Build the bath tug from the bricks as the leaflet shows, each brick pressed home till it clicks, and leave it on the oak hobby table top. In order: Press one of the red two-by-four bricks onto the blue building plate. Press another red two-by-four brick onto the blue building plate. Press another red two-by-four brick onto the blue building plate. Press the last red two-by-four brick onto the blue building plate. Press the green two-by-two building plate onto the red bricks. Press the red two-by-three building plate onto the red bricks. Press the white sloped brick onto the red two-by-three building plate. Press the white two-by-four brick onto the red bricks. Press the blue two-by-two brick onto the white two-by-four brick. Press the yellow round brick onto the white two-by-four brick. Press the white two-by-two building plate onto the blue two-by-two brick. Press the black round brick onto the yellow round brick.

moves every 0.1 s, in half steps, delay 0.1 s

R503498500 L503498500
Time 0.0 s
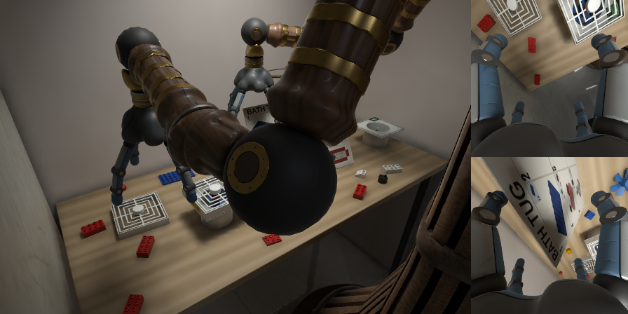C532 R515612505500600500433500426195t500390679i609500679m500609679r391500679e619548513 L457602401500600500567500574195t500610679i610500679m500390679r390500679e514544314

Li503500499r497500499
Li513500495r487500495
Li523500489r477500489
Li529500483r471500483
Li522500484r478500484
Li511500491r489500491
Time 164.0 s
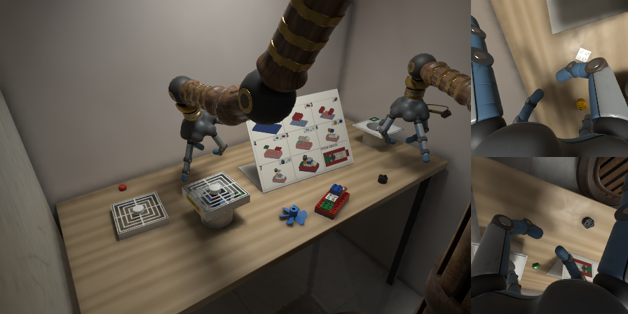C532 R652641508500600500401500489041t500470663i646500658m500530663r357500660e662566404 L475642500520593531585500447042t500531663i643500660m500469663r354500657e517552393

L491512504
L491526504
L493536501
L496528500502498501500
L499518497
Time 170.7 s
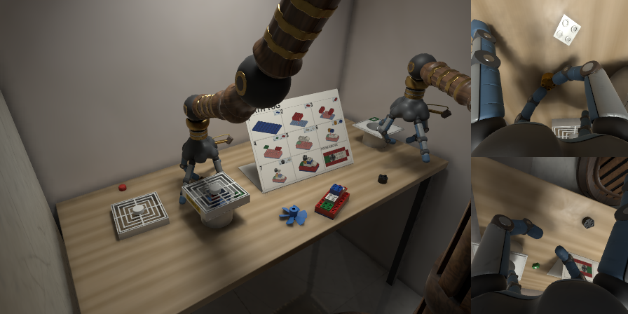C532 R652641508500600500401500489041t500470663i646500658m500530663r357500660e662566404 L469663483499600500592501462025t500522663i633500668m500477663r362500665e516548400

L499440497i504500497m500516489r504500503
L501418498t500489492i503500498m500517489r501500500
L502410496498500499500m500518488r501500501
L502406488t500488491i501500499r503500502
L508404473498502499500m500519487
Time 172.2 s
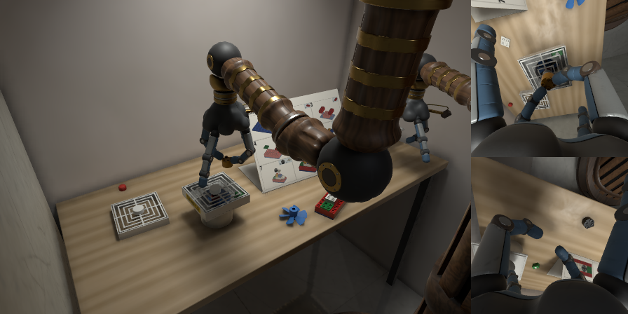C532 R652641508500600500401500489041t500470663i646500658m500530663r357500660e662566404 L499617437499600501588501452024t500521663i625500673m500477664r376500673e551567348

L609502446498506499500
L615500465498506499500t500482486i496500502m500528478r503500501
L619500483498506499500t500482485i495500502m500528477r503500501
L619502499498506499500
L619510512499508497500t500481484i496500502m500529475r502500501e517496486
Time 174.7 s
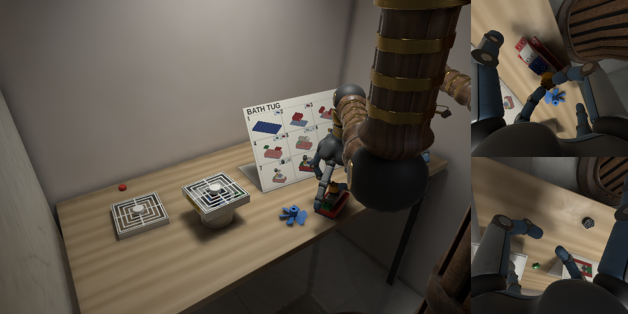C532 R652641508500600500401500489041t500470663i646500658m500530663r357500660e662566404 L576645448500600500579500439024t500521663i616500677m501477664r384500677e557566346

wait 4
Lm498530475
hold
hold
L496504498500496500500
L496508498500492500500
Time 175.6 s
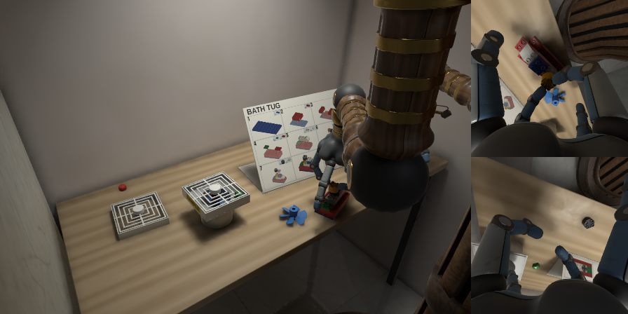C532 R652641508500600500401500489041t500470663i646500658m500530663r357500660e662566404 L576646448500600500580500440024t500521663i616500677m500477664r384500677e557566347

L499510497500494500500
L499508497
L499512497
L499516497
L500516500
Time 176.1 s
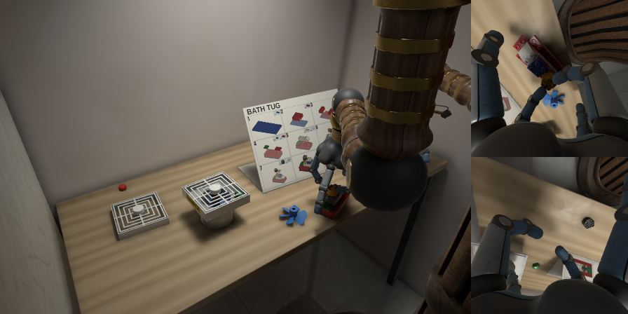C532 R652641508500600500401500489041t500470663i646500658m500530663r357500660e662566404 L576650448500600499582499442024t500521663i616500677m500477664r384500677e557566347

L502512501
L502508501
L501506498
L499502497
L499500497
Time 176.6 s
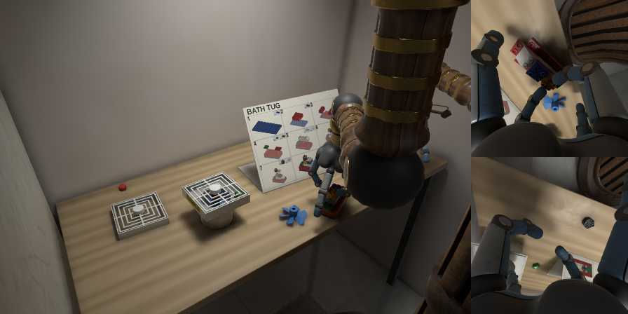C532 R652641508500600500401500489041t500470663i646500658m500530663r357500660e662566404 L576652449500600499582500442024t500521663i616500677m499477664r384500677e556566348

hold
L502502496
L500504496
L500506496
L499512497
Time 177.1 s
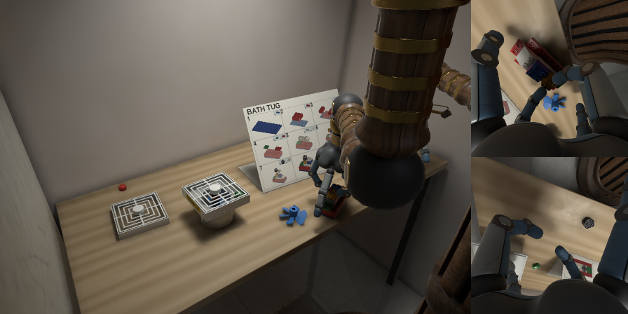C532 R652641508500600500401500489041t500470663i646500658m500530663r357500660e662566404 L576652449500600500582500442024t500521663i616500677m499477664r384500677e556566348

L500518496
L500520496
L500522496
L500522496
hold
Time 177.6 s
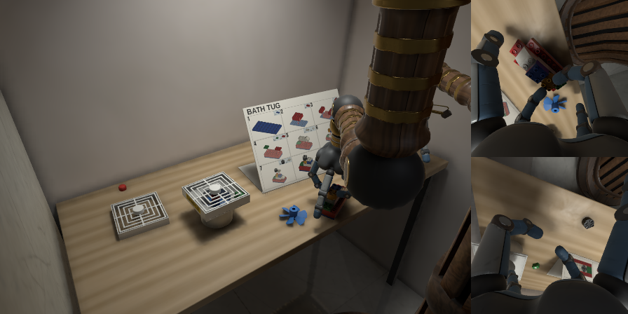C532 R652641508500600501401500489041t500470663i646500658m500530663r357500660e662566405 L576653449500600500582500442025t500522662i616500677m499477662r384500677e556566348

hold
L498510495t500490494m501516490
L498500495t500499500m500501500
L498498495t500501500m500499500
L500496496t500502500m500498500
Lt500503500m500497500
L500496496t500504500i512500494m500495500r488500494
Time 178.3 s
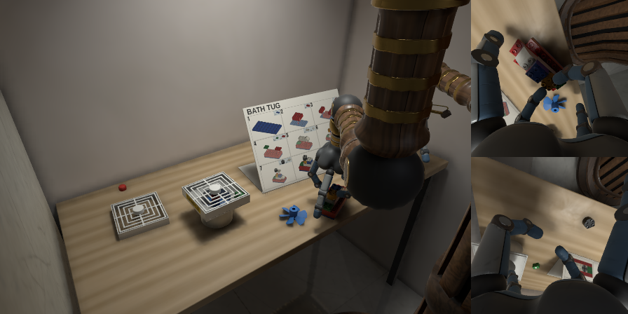C532 R652641509500600500401500489041t500470663i646500658m500530663r357500660e662566404 L576653449500600499582500442027t500524662i616500677m499476662r384500677e556567348

L499488497t500504500i519500489r483500491
L498474499i523500486m501497500r480500488
L498444499t500504501i516500489m501496501r484500489
L496418500500498500500i511500492r488500490
L486400504500494500500i505500495r492500493
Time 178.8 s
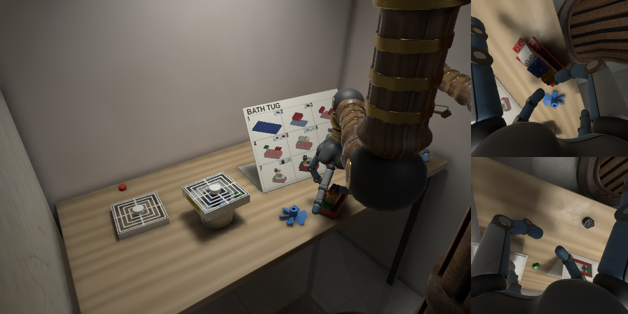C532 R652641509500600500401500489041t500470663i646500658m500530663r357500660e662566404 L576644449500600500582500442039t500529663i641500662m500471663r361500663e557566346

L475396509501490498500
L456404517502484496500i503500497r497500498
L436418525504478497500
L421434532506472497500
L410446535507468495500
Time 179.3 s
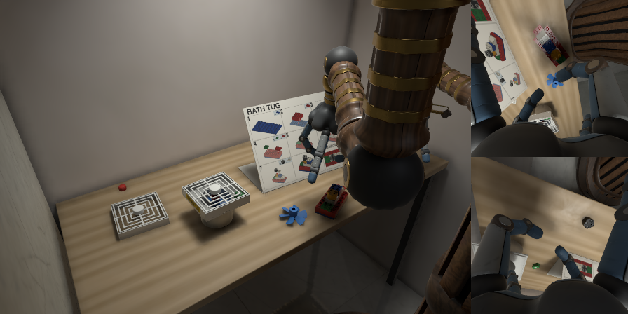C532 R652641508500600500401500489041t500470663i646500658m500530663r357500660e662566405 L564619454502600503589499455042t500531663i646500658m500469663r354500657e555567350

L408454534512468495500
L409456533515468497500
L414460528517466498500
L414464528519466499500
L414468528519466499500
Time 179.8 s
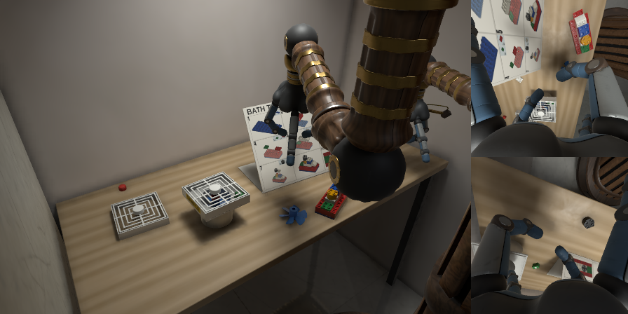C532 R652641508500600500401500489041t500470663i646500658m500530663r357500660e662566404 L540606464504598517599499485042t500531663i646500657m500469663r354500658e551567353

L411472529519466499500
L410480528521464500500
L410484528520462502500
L407488529517462502500
L404492530514460503500
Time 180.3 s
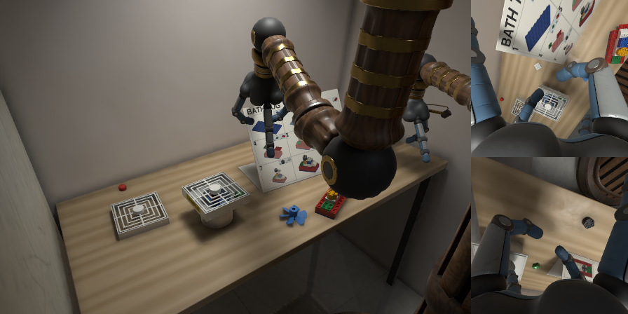C532 R652641508500600500401500489041t500470663i646500658m500530663r357500660e662566404 L515600474495594534598498520042t500531663i646500657m500469663r354500658e548566356

L401496531514458503500
L401498531511458504500
L407506533511456506500
L412514536513456509500
L427526538515458515500
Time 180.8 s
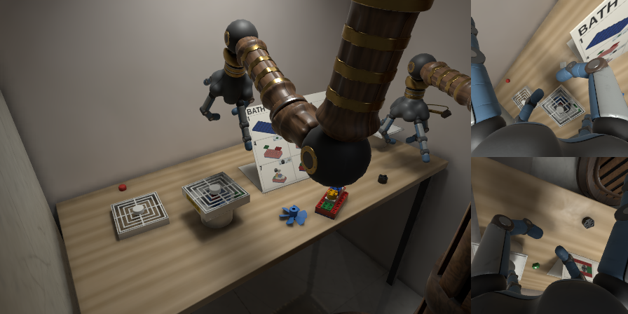C532 R652641508500600500401500489041t500470663i646500658m500530663r357500660e662566404 L487601483477589539582496557042t500531663i646500657m500469663r354500658e540565364

L446540537516462520500
L466552538517466523500
L479562534516470525500
L491576529514476524500
L499586522512484520500
